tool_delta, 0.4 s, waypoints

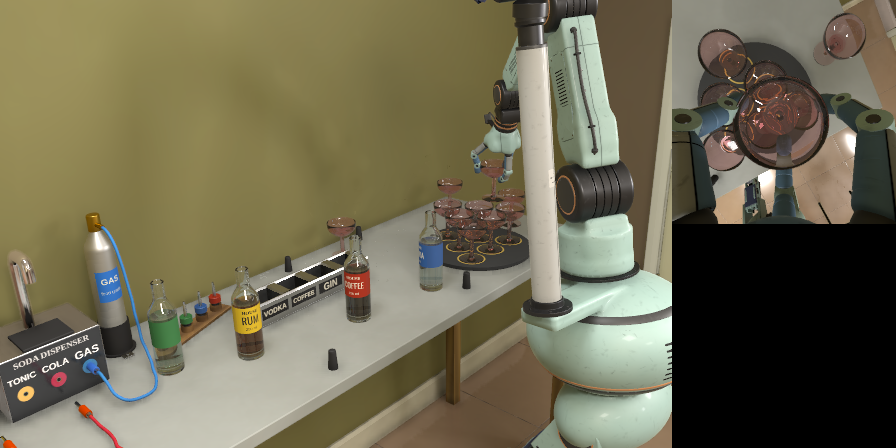R 408 553 1805, -4 92 40, 97 13 -21, 64, tips 0 -49 146, 38 21 147, -23 14 148. Base. Camera 776, -2 35 94, 100 6 0

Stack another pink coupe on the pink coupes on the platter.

R492505526500500500485t500504500i493494499m505497499 B499500500
